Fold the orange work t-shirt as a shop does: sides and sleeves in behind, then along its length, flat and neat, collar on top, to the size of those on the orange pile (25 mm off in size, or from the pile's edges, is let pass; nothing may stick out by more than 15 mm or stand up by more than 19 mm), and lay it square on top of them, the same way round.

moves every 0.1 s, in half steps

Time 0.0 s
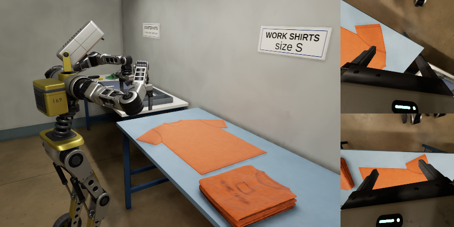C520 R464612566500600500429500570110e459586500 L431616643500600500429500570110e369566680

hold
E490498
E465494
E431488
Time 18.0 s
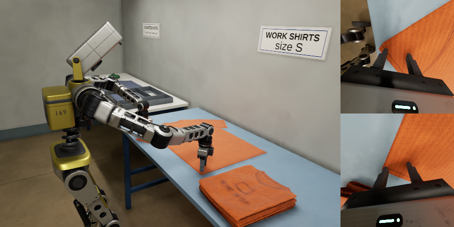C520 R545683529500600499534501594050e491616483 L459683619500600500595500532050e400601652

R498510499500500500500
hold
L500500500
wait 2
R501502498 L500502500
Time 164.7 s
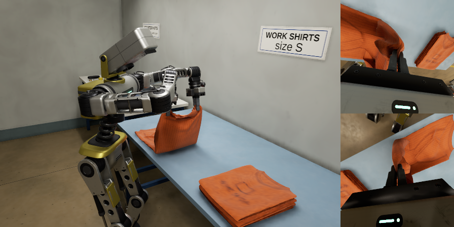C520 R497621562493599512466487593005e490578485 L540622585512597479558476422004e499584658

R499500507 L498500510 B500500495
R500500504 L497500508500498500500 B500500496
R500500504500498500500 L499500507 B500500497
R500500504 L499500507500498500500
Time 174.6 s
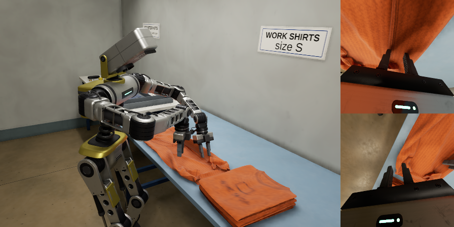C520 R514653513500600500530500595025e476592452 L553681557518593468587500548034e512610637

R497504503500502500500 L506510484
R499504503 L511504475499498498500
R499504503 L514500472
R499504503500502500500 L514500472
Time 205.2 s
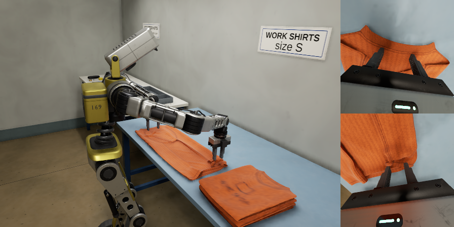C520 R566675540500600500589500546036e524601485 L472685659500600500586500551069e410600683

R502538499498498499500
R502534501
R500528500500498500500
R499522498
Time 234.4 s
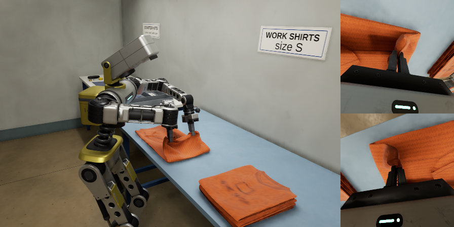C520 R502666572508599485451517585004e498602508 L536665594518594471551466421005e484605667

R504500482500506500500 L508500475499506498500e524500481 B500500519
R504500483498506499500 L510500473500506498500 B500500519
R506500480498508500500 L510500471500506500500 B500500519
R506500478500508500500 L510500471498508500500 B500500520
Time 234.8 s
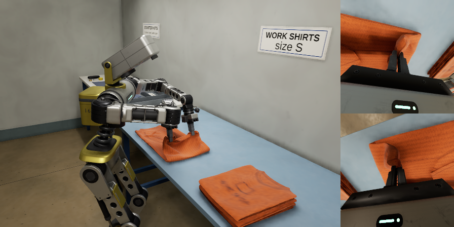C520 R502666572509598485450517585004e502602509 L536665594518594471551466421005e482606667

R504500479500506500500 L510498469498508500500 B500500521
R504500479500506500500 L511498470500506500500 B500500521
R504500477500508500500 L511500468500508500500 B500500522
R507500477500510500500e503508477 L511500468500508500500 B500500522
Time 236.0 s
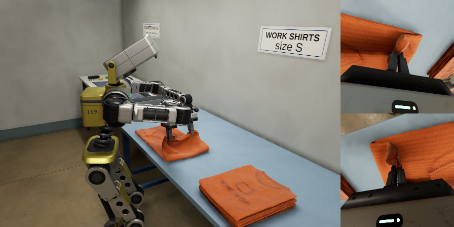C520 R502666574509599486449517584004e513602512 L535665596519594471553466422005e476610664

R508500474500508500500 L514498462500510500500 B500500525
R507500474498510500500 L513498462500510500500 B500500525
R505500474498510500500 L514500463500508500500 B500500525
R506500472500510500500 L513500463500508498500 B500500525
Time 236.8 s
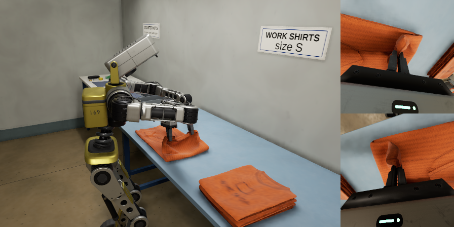C520 R501665574509599486448517584004e521602515 L535665597519594472553466422005e471611661

R506500475498508500500 L515500462498508500500 B500500525
R507500475498510500500 L513500462498508500500 B500500525
R508500473500510500500 L514500462500510500500 B500500524
R506500473500510500500 L515500462500510500500 B500500524
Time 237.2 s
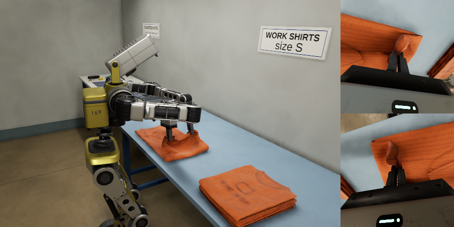C520 R501666574509599486448517584004e525602517 L535665597519594471553466422005e469611658

R507500473500510500500 L514500462500510500500 B500500524
R507500475500508500500 L514500464500508500500 B500500524
R507500475500508500500 L513500462500508500500 B500500523
R506500475498510499500 L514500462501508498500 B500500523
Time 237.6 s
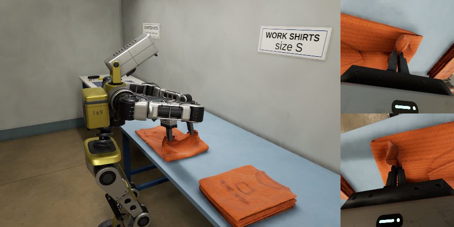C520 R501666575509599486448517583004e529602519 L535665597519594472553466423005e466612655

R506500475498510499500 L514498465499508497500 B500500522
R507500475500508500500 L514498467498510499500 B500500522
R507500475500508500500 L512500466500510500500 B500500522
R505500476500508500500 L514500465500508500500 B500500521
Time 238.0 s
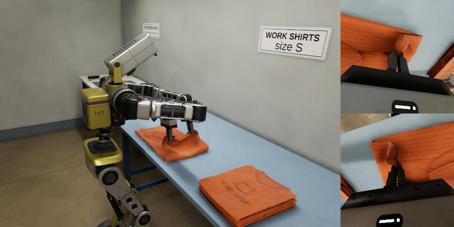C520 R502666574510598485448517584004e532602520 L535665597519594471553466422005e464612652

R505500476500508500500 L512500466500508500500 B500500520
R506500476500508500500 L511500468500508500500 B500500520
R505500478499508502500 L511500470500508500500 B500500520
R506500478497508501500 L512500470500506500500 B500500519
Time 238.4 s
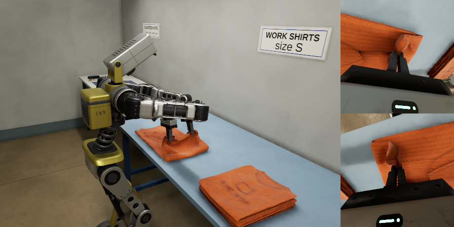C520 R501666574509599485448517584004e535602522 L535665597519594471553466422005e462612649

R506500478498508499500 L512500470500506500500 B500500518
R506500479500508500500 L512500470500508500500 B500500517
R506500480500506500500 L510498471498508499500e517492480 B500500517
R505500482500506500500 L510498473498506499500 B500500516
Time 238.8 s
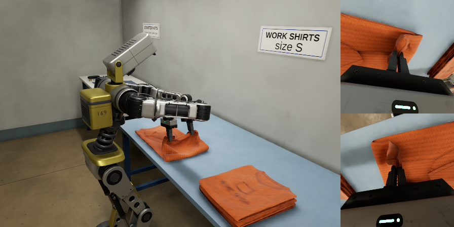C520 R502666574509598485448517584004e537602523 L535665597519594471553466422005e461612646

R504500484500506500500 L510500474501506498500 B500500516
R504500481500506500500 L509502475500506500500 B500500515
R504500481500506500500 L509500477500506500500 B500500514
R505500484500506500500 L509500477500506500500 B500500513
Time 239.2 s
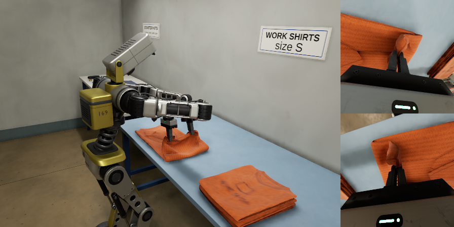C520 R502666574509599486448517584004e539601524 L535665597519594471552466422005e460611643

R502500485498506499500 L509500477500504500500 B500500512
R502500485498506499500 L508500479500504500500 B500500511
R504500486500504500500 L507500481500504500500 B500500511
R503500488500504500500 L506500483498504499500 B500500510
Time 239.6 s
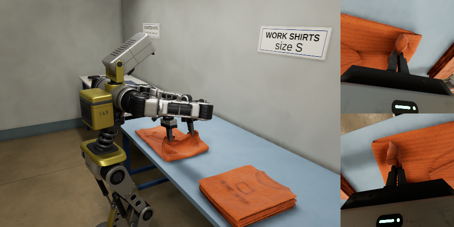C520 R502665574509599485449517584004e540601525 L535665596519594472553466422005e459611640

R503500488500504500500 L505500484498504499500 B500500509
R502500489500504500500 L506498484500504500500 B500500508
R502500489500504500500 L506498485500504500500 B500500507
R502500489 L505500486500504500500 B500500506
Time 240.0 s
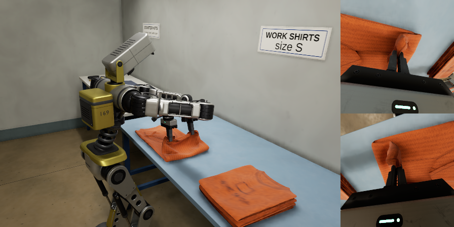C520 R502665573509599486449517584004e541601525 L536665596518594471552466422005e459611639

R503500492499502502500 L504500488 B500500505
R502500494499502502500 L504500491500502500500 B500500504
R501500496500502500500 L505500493 B500500504
R501500496 L503500492
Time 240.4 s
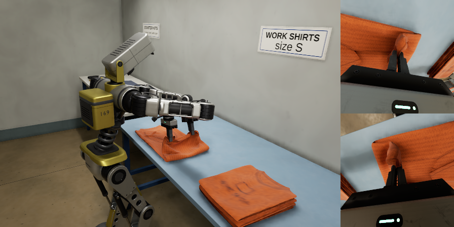C520 R502665573509599485449517584004e542601525 L536665595518594471552466422005e459611637

R501500496498502499500 L502500494500502500500 B500500502
R501500496 L501500496
R501500498500502500500 L502500497
R501500498 L502500497
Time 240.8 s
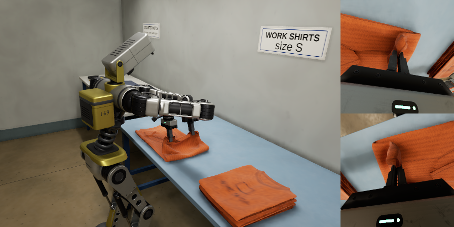C520 R502665572509598485450517585004e542601525 L536665594518594471551466421005e459611636

hold
hold
hold
hold
R495500506 L495500506
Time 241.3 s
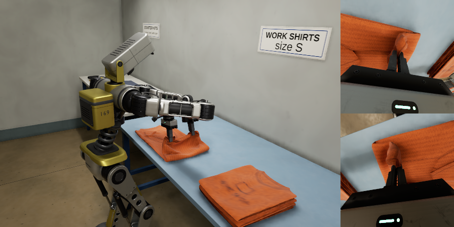C520 R502666572509598485450517585004e542601525 L536665594518594471551466421005e459611636

R489498515 L491500516
R488498521 L488498521
R486498522 L486498519498500499500
R486498522 L486500522
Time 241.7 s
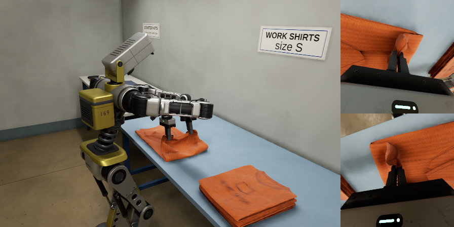C520 R499665577509598485450517585004e541602530 L533665598519594471551465421005e456612640

R485498524 L484500526
R483498527 L483498527
R482498529 L483498527497502500500
R482500529 L482498529
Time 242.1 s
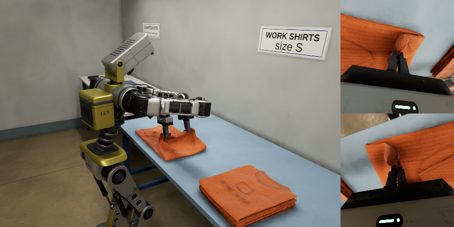C520 R495665583509598485450518585004e540602537 L530665604518594470550465421005e453612645

R481500530 L481500530
R479498532498500499500 L481500530
R478498534 L479498532498500499500
R478498534 L480498535
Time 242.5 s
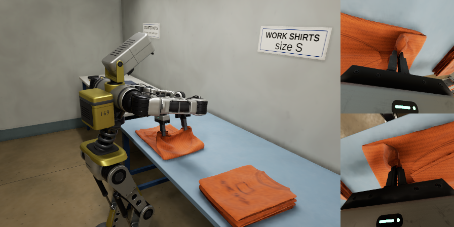C520 R491665590509598484450519585004e537603546 L525664611519593469550464421005e448613651

R478498534 L480500535498500499500
R479498536 L478500534e474498526
R479500536 L477500535498502499500e473494527
R477500535 L479498536
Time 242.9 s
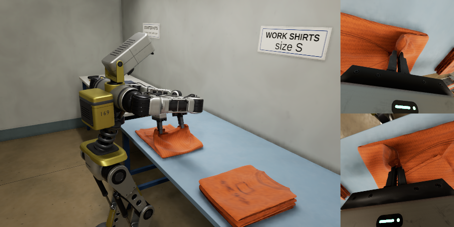C520 R486664598509598484450519585004e533604555 L521664619519593468549463421005e442613657

R476500537 L479500536
R478500538 L478500538498500499500
R478500538 L478500538
R478500538498500499500 L478502538
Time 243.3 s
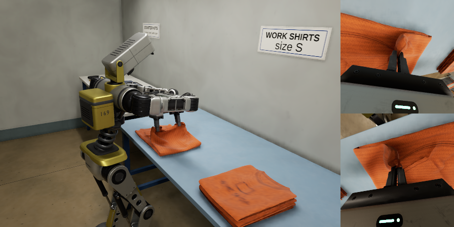C520 R481664606509598484451519585004e527604563 L516664627520592468549462422005e436613662

R478500538 L479502536498502499500
R478502538 L479500536
R478502538 L478502538
R478502538 L478504538
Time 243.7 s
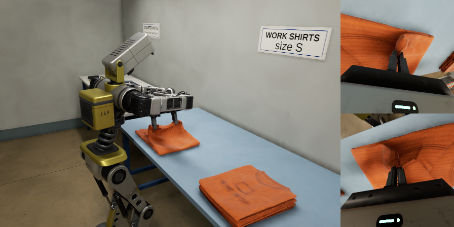C520 R476665615510598483451520585004e521604571 L511665636520592467548461421005e429614666

R478502538 L479502536498500499500
R479504536 L480502535
R478504534 L480504535498500499500
R478504534 L480504535498502499500
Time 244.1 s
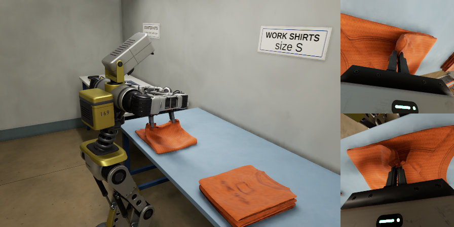C520 R471665622510598483451520585004e514605577 L506665643521592466548460422005e424614668

R480506535 L480506535
R481508533498498499500 L479508532
R481508530 L482508529497500500500
R482508529 L485510528e483494507
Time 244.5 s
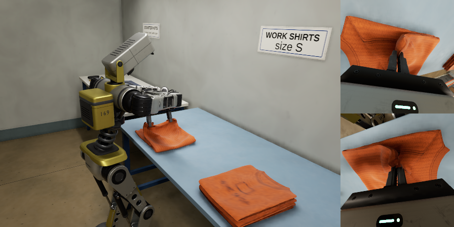C520 R467667630510598482450521584004e506605582 L502667650521591464547459422005e419615670

R486510527 L486512527e484496506
R487512525 L485512524
R486514522 L486514522498500499500
R488514521 L488514521
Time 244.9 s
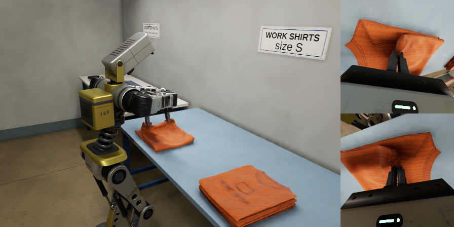C520 R464670635510598482450521584004e500606586 L499670656521591464547458422005e416615671

R489514519 L489512519
R490512517 L490512517
R492510514 L492510514
R494506508 L494506508
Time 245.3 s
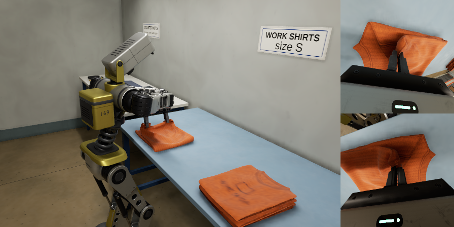C520 R462672638510598482450521584004e495608588 L497672659521591464547458422005e414616671

hold
R500500500
L501500498500502500500
hold
hold
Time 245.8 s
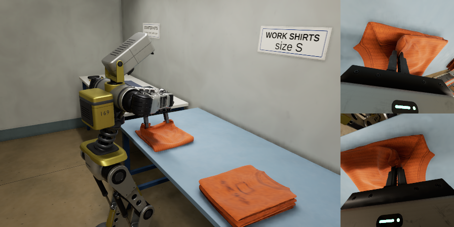C520 R462672638510598482450520584004e494608588 L497673659521591464546458422005e414616671

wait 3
R499504502502500501500 L500502503503500500500
R498508503503500502500 L499506504504500501500
R496510505505500504500 L496510505506500505500
R496510505506502505500 L496510505508500506500
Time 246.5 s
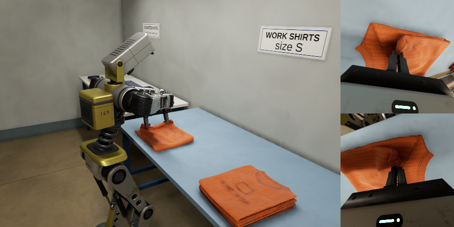C520 R462674639509598485450518585004e495608587 L497674660520592467547461420005e415616671

R496510505506502505500 L497510508509498504500
R495512506508500503500 L497512508509500504500
R495512506509500504500 L495514506510500507500
R495512506508500506500 L495514506510500507500
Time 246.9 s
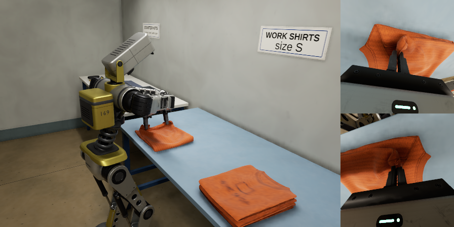C520 R461676640506599490450511586004e497610586 L496676661516595473548469418005e416616671

R497512508508500506500 L497512508511500505500
R495512506509500504500 L497512508511500505500
R495512506508500503500 L495510506511500505500
R496512505506500505500 L495510506509500504500
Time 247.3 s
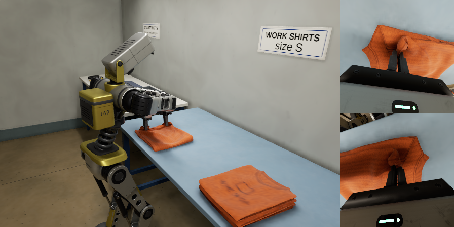C520 R460679642502600496450504586004e499612585 L495679663512597481549478416005e417615670

R498510506505500504500 L498508506506500505500
R499506504505500504500 L499508504505500504500
R498504503
L499502502502500501500
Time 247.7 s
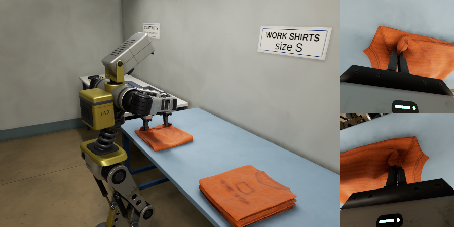C520 R460680643500600500450500586004e500613584 L495680663510598484550482415005e418615670

hold
hold
hold
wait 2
R500500500500500500526 L500500500500500500525
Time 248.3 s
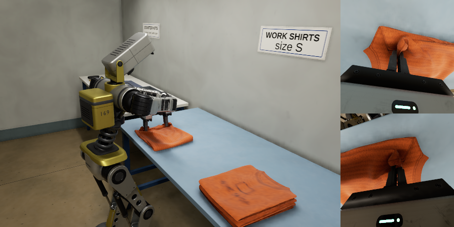C520 R460680643500600499450500586004e499613584 L495680664509598485550482415006e419615670

hold
hold
hold
R499502502502500501500 L499502502502500501500
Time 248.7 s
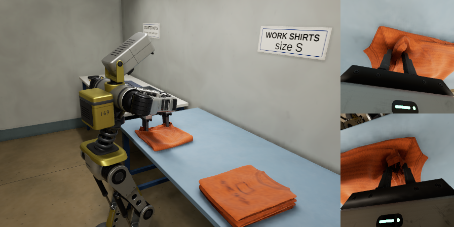C520 R459680643500600500450500586030e499613584 L495680664509598485550482415030e418615670

R498502503 L498502503503500502500
R496502505503500502500 L496502505505500504500
R494502508506500502500 L495500506508500503500
R494502508506500502500 L496502509508500503500
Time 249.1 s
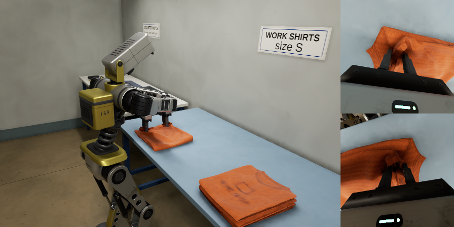C520 R459681644499600503450497586030e500613584 L494681665507599489550487414030e419615670

R494502508505500504500 L496502509506498505500
R493502510506500505500 L496502509508500506500
R495500511506500505500 L495502511508500506500
R493500510508500503500 L493502513508500506500
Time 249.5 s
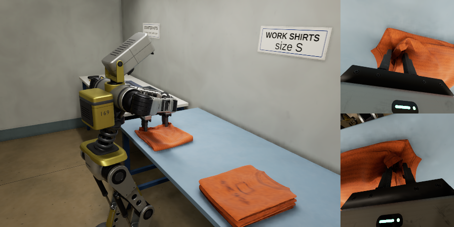C520 R457681646496600507450492586030e500614584 L493681667503600495551494414030e420614670

R492502511508500503500 L493502513509500504500
R492502511506500505500 L493500513511500505500
R493500513508500506500 L493500513510500507500
R493500513509500504500 L493502513510500507500
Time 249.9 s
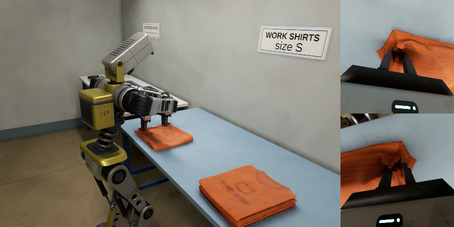C520 R456681649492599513450485585030e500615583 L491681670498600502551503414030e421613670

R492502511508500503500 L493502513509500504500
R490502510506500505500 L493500513509500504500
R492500511506500505500 L493500513508500506500
R493498513506500505500 L495500511506500505500e507490500
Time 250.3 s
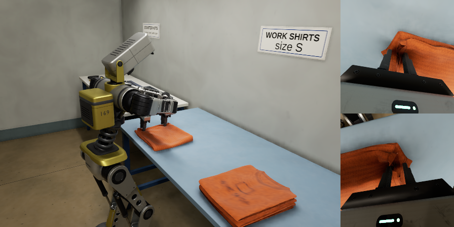C520 R454681651489598518451479584030e500616583 L490682673495599509551510414030e422612669

R492500511505498504500 L495500511506500505500
R493500510505498504500 L493500510506500505500
R493500510506500502500 L493500510508500503500
R496500509506502502500 L495500511508500503500
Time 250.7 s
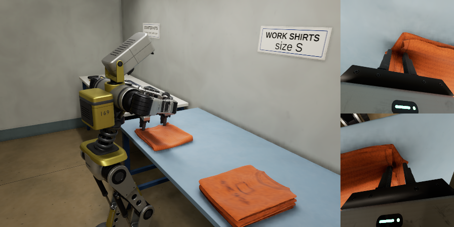C520 R452681653487597522451475583030e500616583 L489681675492599514550516415030e423611670

R494500508505500504500 L496500509506500505500
R496500509505500504500 L497500508505500504500
R497500508 L497500508505500504500
R496500505502500501500 L495500506
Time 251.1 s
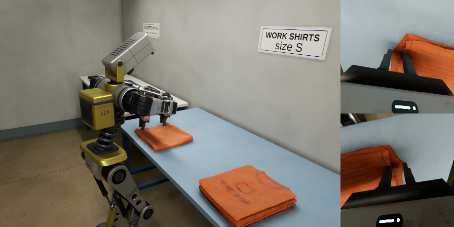C520 R451681655486596525451471583030e500617583 L488681677489598518550521416030e424611669

R498500503502500501500
R500500500
hold
hold
hold
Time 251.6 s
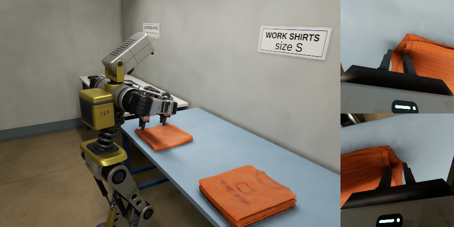C520 R451681655485596525452471582030e500617583 L488681677489598518550521416030e424611669

R497500508 L498500506
R492500514502500501500 L496500512
R491500513503500502500 L495500514
R492498511 L495498511
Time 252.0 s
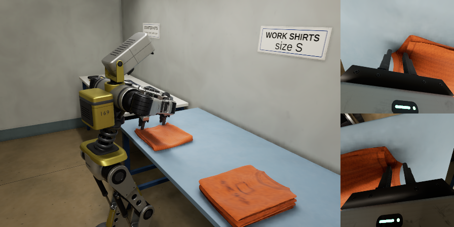C520 R450681657484595526452469582030e498617583 L487681679489598518550521416030e423610670

R496498509503500502500 L494498508
R495498506 L494496508
R499494502500504500500 L494494508498500499500
R498486499496506499500 L494488508
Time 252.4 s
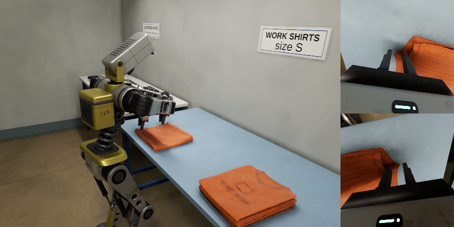C520 R449680658484595527453468582030e497617584 L486681680490598517550520416030e421610670

R500480497493508500500 L491480509498498496500
R498474496493510500500 L491474506
R496470495494510498500 L489470505497498498500
R497470493494508498500 L490470503497496498500
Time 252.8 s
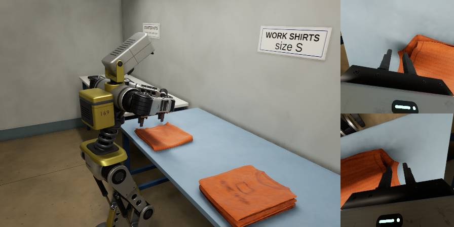C520 R449675658486596524459473587030e497614585 L484675682492598516551518416030e418608672

R497474493494508498500 L492472501
R496478492494510501500 L493478500497498500500
R497484490493518503500 L494482498497494498500
R501488488493526503500 L494486498497492498500
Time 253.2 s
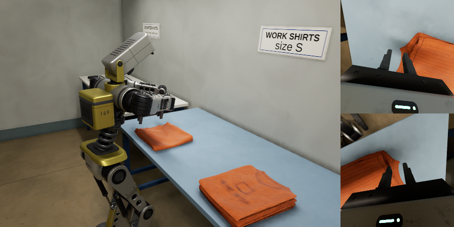C520 R448670656488597520467477592030e496611586 L482670682493599513554515417030e415606674

R501488486494530501500 L494488495497490498500
R501488481494532501500 L494488495497490498500
R501488478493532503500e508504496 L494490495497490498500
R502490477492532501500 L492490494497490498500
